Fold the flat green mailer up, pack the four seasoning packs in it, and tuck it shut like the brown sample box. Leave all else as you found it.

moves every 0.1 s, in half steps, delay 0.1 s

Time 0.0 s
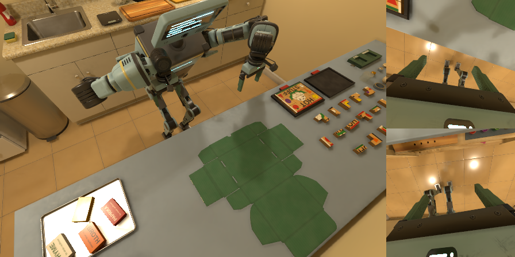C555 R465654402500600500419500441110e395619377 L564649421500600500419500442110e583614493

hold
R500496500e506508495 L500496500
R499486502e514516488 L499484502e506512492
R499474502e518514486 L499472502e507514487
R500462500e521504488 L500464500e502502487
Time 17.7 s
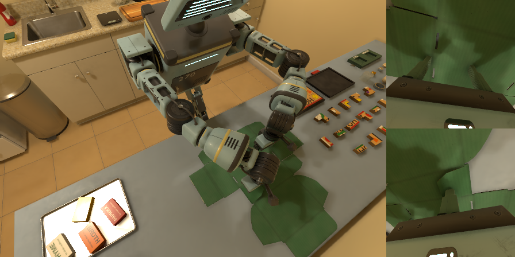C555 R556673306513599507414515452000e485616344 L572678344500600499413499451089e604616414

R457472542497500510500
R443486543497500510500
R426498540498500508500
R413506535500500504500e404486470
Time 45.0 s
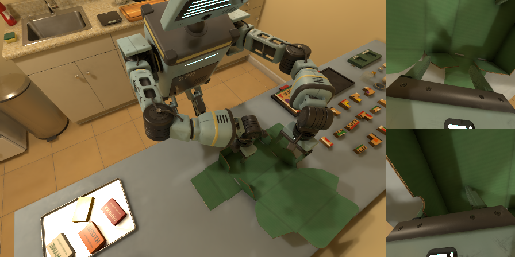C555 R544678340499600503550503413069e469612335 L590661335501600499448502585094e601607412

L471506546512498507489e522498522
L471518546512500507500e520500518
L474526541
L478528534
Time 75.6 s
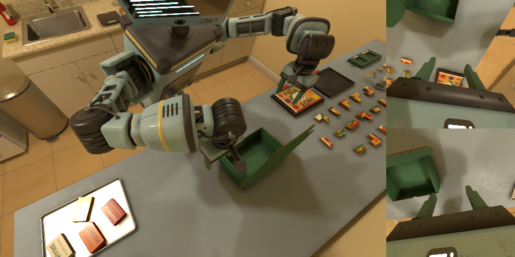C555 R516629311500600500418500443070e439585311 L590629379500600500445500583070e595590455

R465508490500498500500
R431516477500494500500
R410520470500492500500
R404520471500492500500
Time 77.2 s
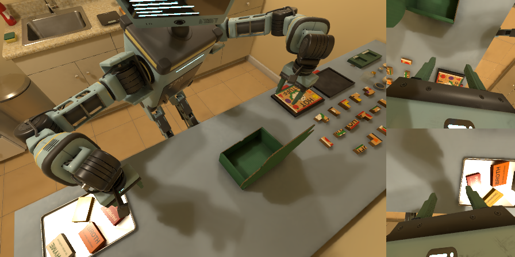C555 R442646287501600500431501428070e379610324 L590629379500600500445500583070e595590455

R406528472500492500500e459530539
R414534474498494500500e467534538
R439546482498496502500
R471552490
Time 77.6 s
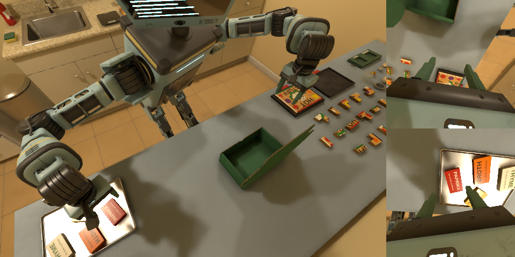C555 R423652281501600500434500425070e370617333 L590629379500600500445500583070e595591455

R488540495
R498516498500500500500
R500504500
hold
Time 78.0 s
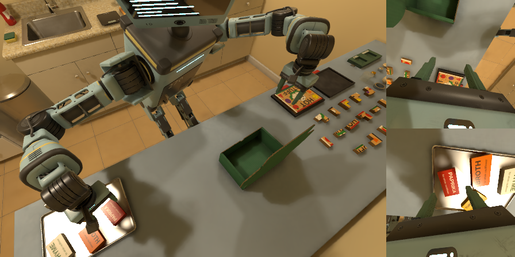C555 R421659280500600500435500424070e368618335 L590629379500600500445500583070e595590455

hold
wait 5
R500526498
R500552498
R498560500
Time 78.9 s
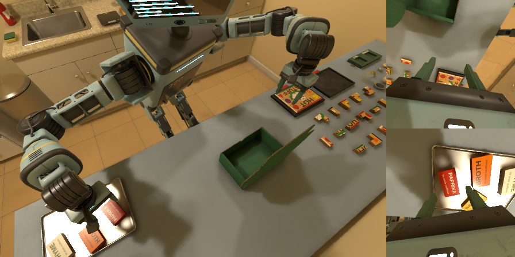C555 R421661280500600500435500424070e368619336 L590629379500600500445500583070e595590455

R498556500
R500544500
R500532500500500500479
R500520500
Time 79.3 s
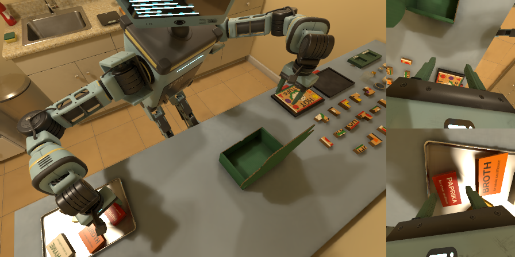C555 R421673280500600500435500424070e368619336 L590629379500600500445500583070e595590455

R500510500
hold
hold
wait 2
R500464500500500500497e500508502
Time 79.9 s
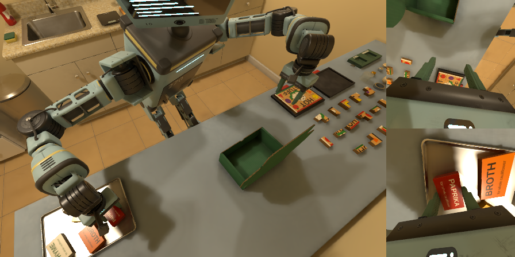C555 R421676280500600500435500424051e368618336 L590629379500600500445500583070e595590455

R502424500
R512402503500502500500
R526402508
R555422512500504500500
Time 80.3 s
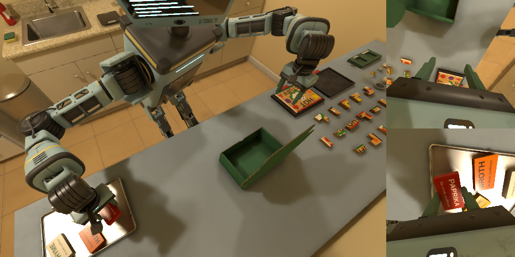C555 R421662280500600500434500424051e368618335 L590629379500600500445500583070e595590455

R585452520500508500500
R603476523500510500500
R607494525500510500500
R606500527500510500500
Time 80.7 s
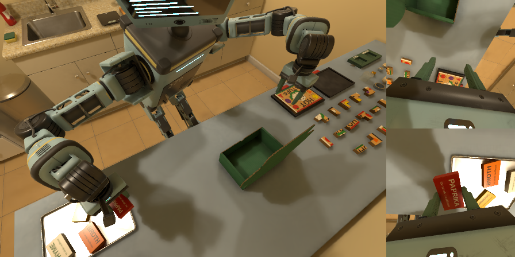C555 R438650284500600500431500428051e376612327 L590629379500600500445500583070e595590455

R607500525500510500500
R609500525500510498500e569462459 Le498500500
R609500525500510498500e575462461
R605496525500510500500e579466465
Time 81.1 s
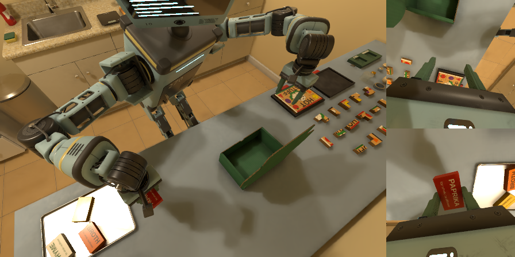C555 R462651290500600500425500433051e390605318 L590629379500600500445500583070e595590455

R606500527500510500500e586472468
R606500527500510498500e590472474
R606500529500508498500
R604500531500506498500
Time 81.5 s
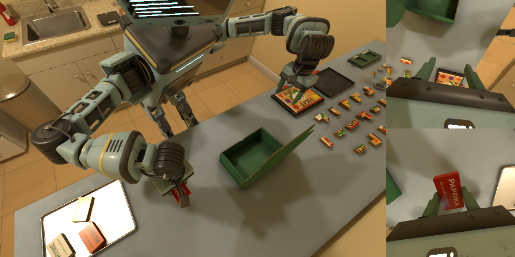C555 R485650296499600500420500440051e409598311 L590629379500600500445500583070e595590455

R604500537500506498500
R601500543500506500500e596484497
R599502547e598484503
R597504551e596488509
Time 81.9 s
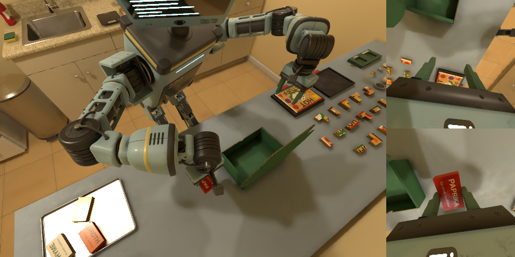C555 R508650305500600500417500444051e431595308 L590629379500600500445500583070e595590455

R594504555e593492514
R594504557e593494520
R594500557e592496526
R592502556e592498532
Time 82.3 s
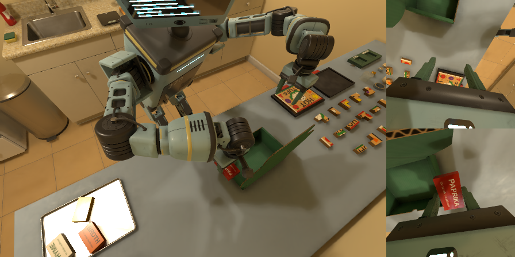C555 R529651316499600500417500444051e452593311 L590629379500600500445500583070e595590455

R590506556e592502538
R594502557e589502546
R594504559
R594508559
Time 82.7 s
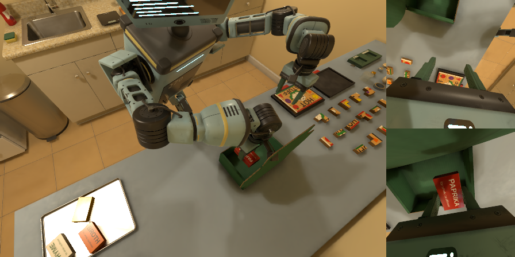C555 R549652329499600500417500444051e473593320 L590629379500600500445500583070e595590455

R585518552
R558554532
R529586512e531544520
R510590497
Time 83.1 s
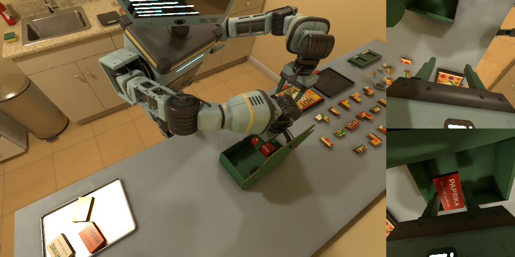C555 R567658340499600500417500444051e490599332 L590629379500600500445500583070e595590455

R502572496
R500552498
R500534500
R500516500
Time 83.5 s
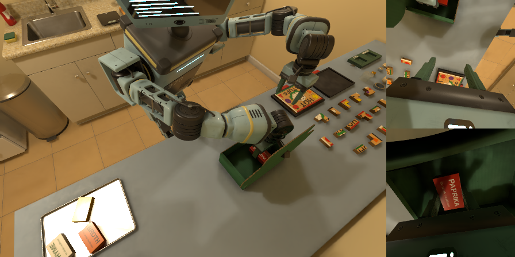C555 R568674340500600500417500444051e492607333 L590629379500600500445500583070e595590455

hold
hold
R500502498498500500519
hold
